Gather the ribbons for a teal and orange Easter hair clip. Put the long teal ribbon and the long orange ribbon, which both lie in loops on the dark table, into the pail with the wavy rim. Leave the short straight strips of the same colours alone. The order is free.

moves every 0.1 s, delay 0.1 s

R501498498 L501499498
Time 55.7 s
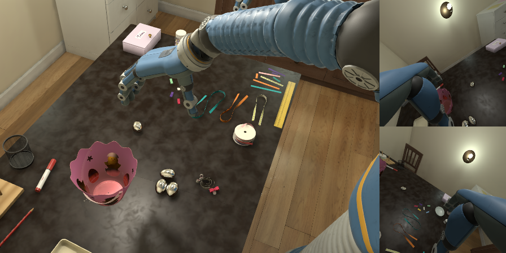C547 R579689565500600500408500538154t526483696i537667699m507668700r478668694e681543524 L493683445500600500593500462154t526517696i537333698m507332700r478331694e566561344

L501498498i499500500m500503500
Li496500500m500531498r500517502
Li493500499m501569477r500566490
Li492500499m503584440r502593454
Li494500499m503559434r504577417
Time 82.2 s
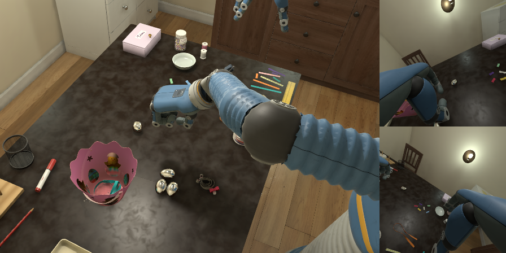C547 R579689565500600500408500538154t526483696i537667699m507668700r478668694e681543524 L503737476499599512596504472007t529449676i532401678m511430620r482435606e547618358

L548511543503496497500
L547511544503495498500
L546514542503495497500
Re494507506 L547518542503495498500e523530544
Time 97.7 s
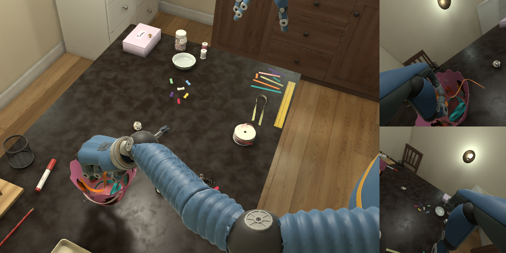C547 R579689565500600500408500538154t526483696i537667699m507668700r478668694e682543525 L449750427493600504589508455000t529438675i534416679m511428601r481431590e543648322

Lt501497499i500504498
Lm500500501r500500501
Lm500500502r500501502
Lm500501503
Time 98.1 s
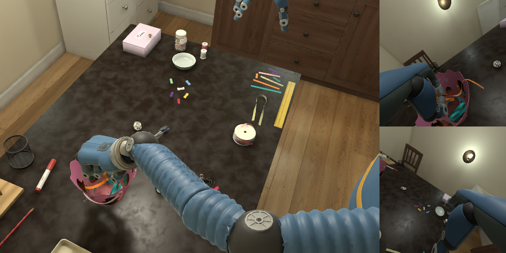C547 R579689565500600500408500538154t526483696i537667699m507668700r478668694e682543525 L449750427492600504589509455000t529439676i534416679m511428601r481431590e543648322

Lr500501502
Lm500500502
hold
hold
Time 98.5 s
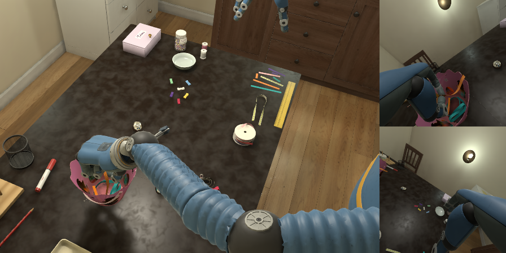C547 R580689565500600500408500538154t526483696i537667699m507668700r478668694e682543525 L449750427492600504589509455000t529439676i534416679m511429604r481433593e543648322

hold
hold
hold
hold
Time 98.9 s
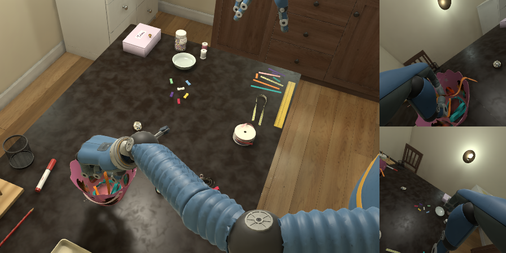C547 R579689565500600500408500538154t526483696i537667699m507668700r478668694e682543525 L449750427492600504589509455000t529439676i534416679m511429605r481433593e543648322

hold
hold
hold
hold
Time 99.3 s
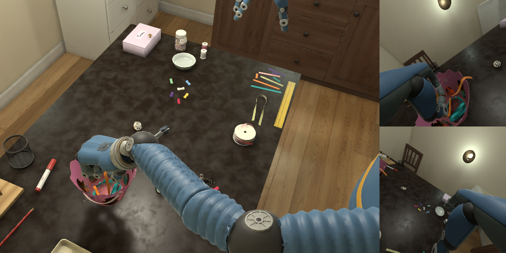C547 R579689565500600500408500538154t526483696i537667699m507668700r478668694e682543525 L449750427492600504589509455000t529439676i534416679m511429605r481433593e543648322

hold
hold
hold
hold
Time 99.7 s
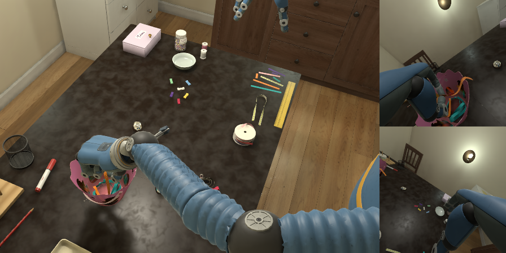C547 R579689565500600500408500538154t526483696i537667699m507668700r478668694e682543525 L449750427492600504589509455000t529439676i534416679m511429605r481433593e543648322

hold
hold
hold
hold
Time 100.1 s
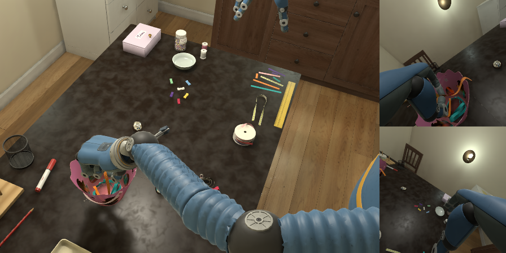C547 R579689565500600500408500538154t526483696i537667699m507668700r478668694e682543525 L449750427492600504589509455000t529439676i534416679m511429605r481433593e543648322

hold
hold
hold
hold
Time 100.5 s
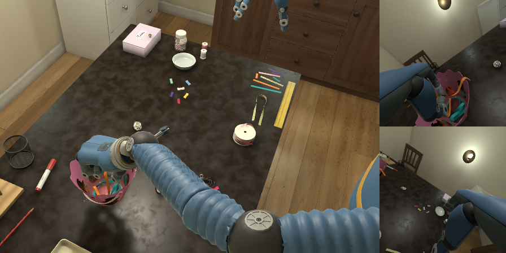C547 R579689565500600500408500538154t526483696i537667699m507668700r478668694e682543525 L449750427492600504589509455000t529439676i534416679m511429605r481433593e543648322

hold
hold
hold
hold
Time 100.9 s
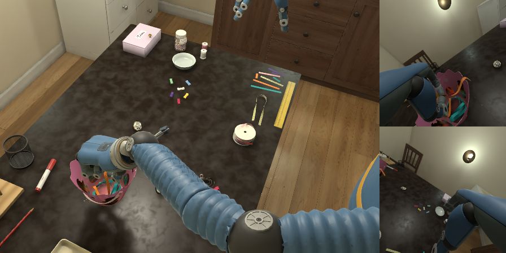C547 R579689565500600500408500538154t526483696i537667699m507668700r478668694e682543525 L449750427492600504589509455000t529439676i534416679m511429605r481433593e543648322

hold
hold
hold
L501490498
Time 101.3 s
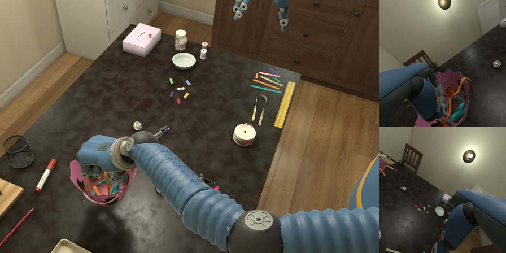C547 R579689565500600500408500538154t526483696i537667699m507668700r478668694e682543525 L449750427492600504589509455000t529439676i534416679m511429605r481433593e543648322

L500481496
L499471495
L500468494t501496499i501504498
L500466494t501495499i501505498m500500498r500499499
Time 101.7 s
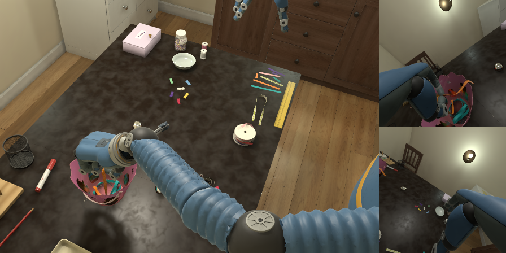C547 R579689565500600500407500538154t526483696i537667699m507668700r478668694e682543525 L448744426492600504589509455000t529439676i534416679m511429605r481433593e542645320

L499463493i501505497r500499498e498487500
L499461494t502494498i501506497m500499497e498488501
L499460494i501507496r500499498
L499461493t502493497
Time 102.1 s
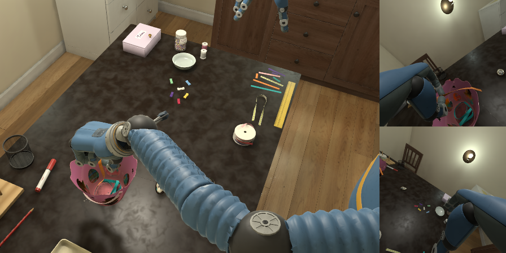C547 R579689565500600500407500538154t526483696i537667699m507668700r478668694e682544525 L447731424491600504589510455000t529438676i534416679m511428602r481432591e542639316

L499462493
L500465494
L499468494
L499472494
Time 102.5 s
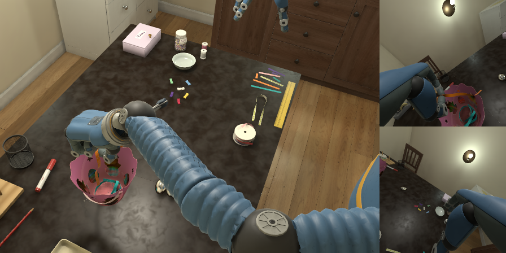C547 R579689565500600500407500538154t526483696i537667699m507668700r478668694e682544525 L447718423492600504589509455000t529438676i534416679m511428602r481431590e542632313

L499476495e499496506
L501481497t501496498i501505497m500500499e499499506
L501485497t501497499i501504498m500501500
L501491498m500501502r500501501
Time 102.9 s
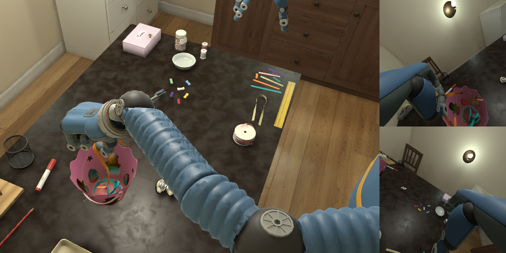C547 R579689565500600500407500538154t526483696i537667699m507668700r478668694e682544525 L446710421492600504589509455000t529438675i534416679m511428601r481431590e542628311

Lr500501502
Lm500500503r500501503
L501498499
hold
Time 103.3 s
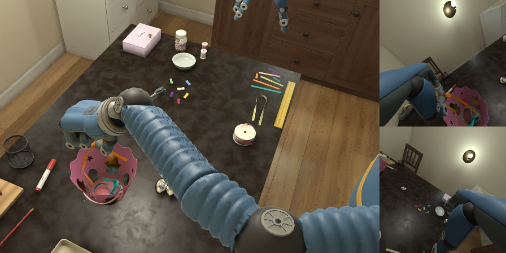C547 R579689565500600500408500538154t526483696i537667699m507668700r478668694e682543525 L446709421492600504589509455000t529438676i534416679m511429604r481432593e542627311

hold
hold
hold
hold
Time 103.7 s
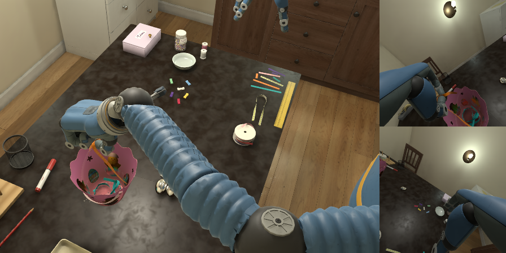C547 R580689565500600500407500538154t526483696i537667699m507668700r478668694e682543525 L446709421492600504589509455000t529438676i534416679m511428605r481432593e542627311

hold
hold
hold
hold
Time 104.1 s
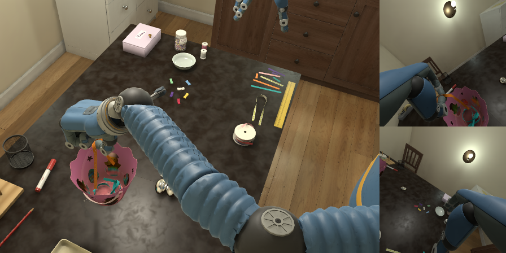C547 R579689565500600500407500538154t526483696i537667699m507668700r478668694e682543525 L446709421492600504589509455000t529438676i534416679m511428605r481432593e542627311

L502506499
L503515500
L503526502
L503531503
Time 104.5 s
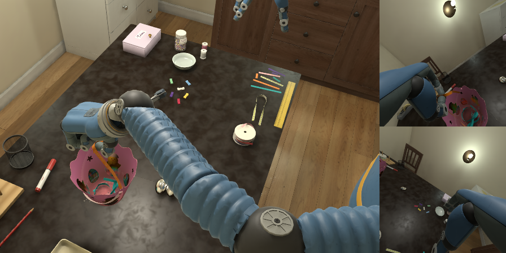C547 R580689565500600500408500538154t526483696i537667699m507668700r478668694e682543525 L446712422492600504589509455000t529438676i534416679m511428605r481432593e542628312

L503535503
L504538503e500525515
L504539504t501495498i501505497m500500498r500500498e500529517
L505541505i501506497r500499498
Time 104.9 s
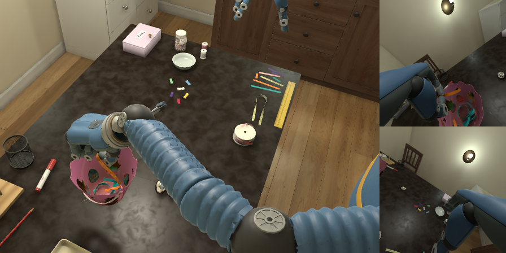C547 R579689565500600500408500538154t526483696i537667699m507668700r478668694e682543525 L447725423493600504589508455000t529439676i534416679m511428605r481432593e542633315

L504540505t501494498m500500497r500499498
L504539504t501493498i501507497
L504535503r500500499
L504531502t502493497i501507496
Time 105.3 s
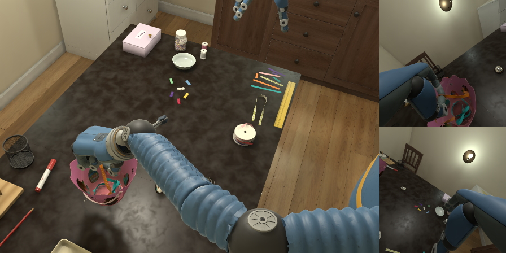C547 R579689565500600500408500538154t526483696i537667699m507668700r478668694e682543525 L448740426493600504589508455000t529438676i534416679m511428602r481431591e542642319

L503524501
L502517501m500499500
L502509501
hold
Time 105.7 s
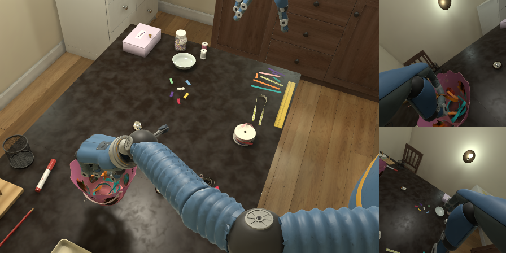C547 R579689565500600500407500538154t526483696i537667699m507668700r478668694e682543525 L449749427493600504589508455000t529438675i534417678m511428601r481431590e543646322

L502500498t502494498i501506497
Lt501495499
Lt501496499i501505498
Lm500500499
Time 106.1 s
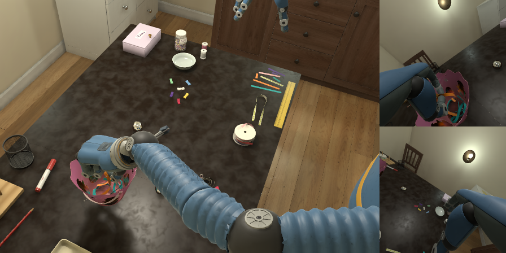C547 R580689565500600500408500538154t526483696i537667699m507668700r478668694e682543525 L449750427492600504589509455000t529438675i534417679m511428601r481431590e543647322

Lt502497499i501504498m500501501r500500501
Lm500501502r500501502
Lm500501503
Lt501497499r500501502
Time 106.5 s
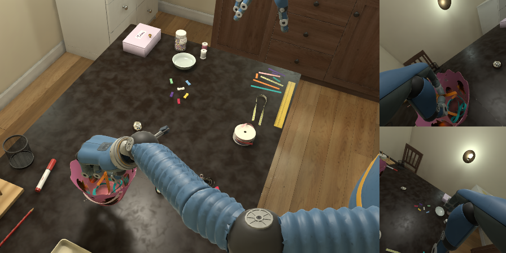C547 R579689565500600500408500538154t526483696i537667699m507668700r478668694e682543525 L449750427492600504589509455000t529438676i534417679m511429603r482432592e543647322

Lm500500502
hold
Lt501498499i500502499m500500502r500500501
L501500498t501503500i499494500m500502505r500502506
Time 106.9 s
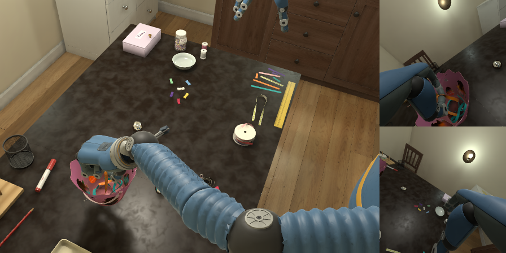C547 R580689565500600500408500538154t526483696i537667699m507668700r478668694e682543525 L449750427492600504589509455000t529438676i534417678m511429605r482433593e543647322

L501501498t501509500i498487500m499501506r500503510
Lt501511502i498485500m499500512r500503511
L502500499t500508500r500501507
Lt500503500m500500507
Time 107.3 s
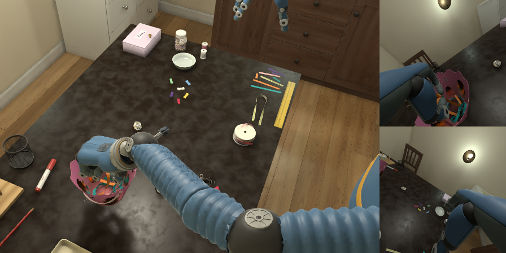C547 R579689565500600500408500538154t526483696i537667699m507668700r478668694e682543525 L449751427492600504589509455004t530447677i532403678m511430615r482436605e543648322

L502498499
hold
hold
hold
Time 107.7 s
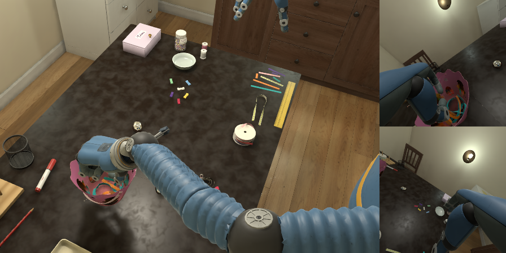C547 R579689565500600500407500538154t526483696i537667699m507668700r478668694e682543525 L449751427492600504589509455007t530449676i532401678m511430619r482436606e543648322

hold
hold
L502487498t500503500i500497500e500501505
L502474498t500513502i499489500e498494503
L501458499t499516506i496481511e498485499
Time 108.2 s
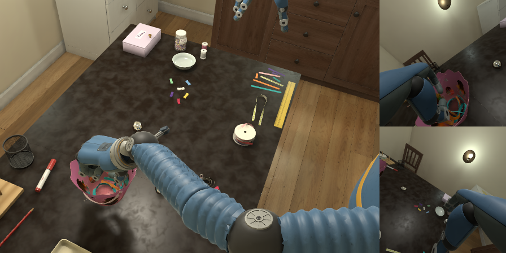C547 R579689565500600500408500538154t526483696i537667699m507668700r478668694e682543525 L449749427492600504589509455010t530450676i532399678m511430620r482436606e543647322

L502450499t498518517i495481520e498480498
L506444497t500525519i496476518e498477494
L512441494t499527513i499481508
L522443489t498529505i500476502
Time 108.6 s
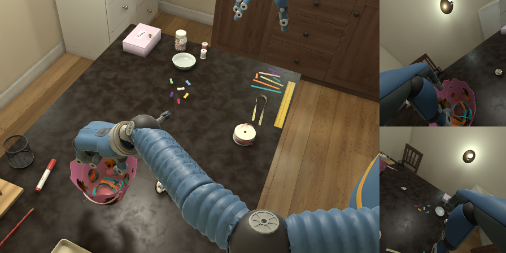C547 R579689565500600500407500538154t526483696i537667699m507668700r478668694e682543525 L450732426491599505589510455053t528479696i526370699m511430620r482436606e542640317

L532448483t499526501i500473500
L542457478t500523499i500477499
L548465476t500515498i501488498e507482465
L550471475t499508498i500494498e508486467
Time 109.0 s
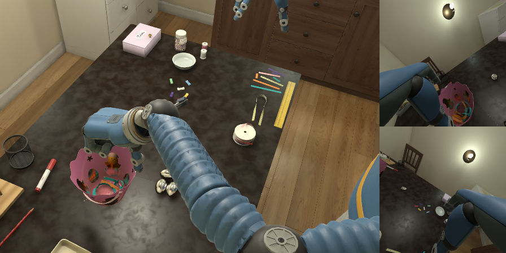C547 R580689565500600499407500538154t526483696i537667699m507668700r478668694e682543525 L461714421490599505589512455103t527512698i526338699m511430620r482436606e543629305

L548474476i500496499e508490471
L543477478
L538480481t500501500
L531485485
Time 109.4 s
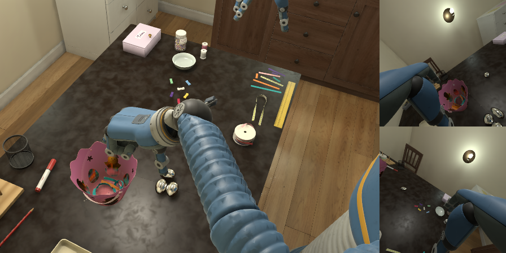C547 R579689565500600500407500538154t526483696i537667699m507668700r478668694e682543525 L477704413489599506589512455109t526517696i526334698m511430620r482436606e546624290

L524488488
L514491492
hold
hold
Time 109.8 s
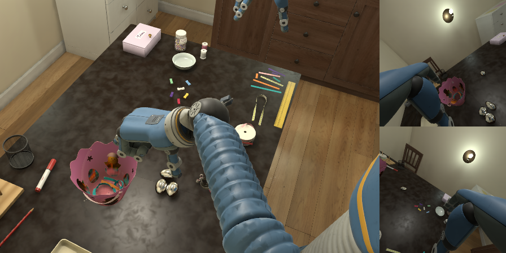C547 R579689565500600500407500538154t526483696i537667699m507668700r478668694e681543525 L484701409491599505589511455110t527518696i526333698m511430620r482436606e549621283

L501499499
hold
hold
hold
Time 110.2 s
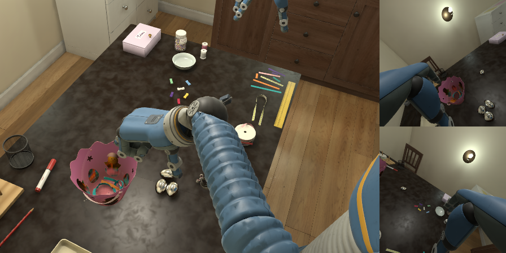C547 R579689565500600500407500538154t526483696i537667699m507668700r478668694e681543525 L484701409492600504589509455110t527518696i526333698m511430620r482436606e549620284

hold
hold
hold
hold
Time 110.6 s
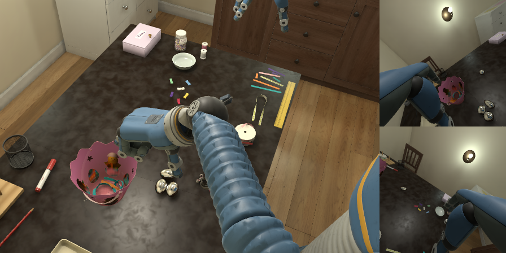C547 R579689565500600500407500538154t526483696i537667699m507668700r478668694e681543525 L485701409492600504589509455110t527518696i526333698m511430620r482436606e549620284

hold
hold
hold
hold
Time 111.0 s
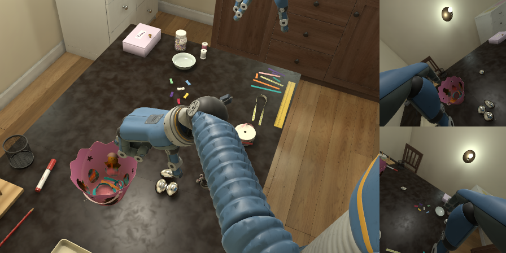C547 R579689565500600500407500538154t526483696i537667699m507668700r478668694e681543525 L485701409492600504589509455110t527518696i526333698m511430620r482436606e549620284

hold
hold
hold
hold
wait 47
done
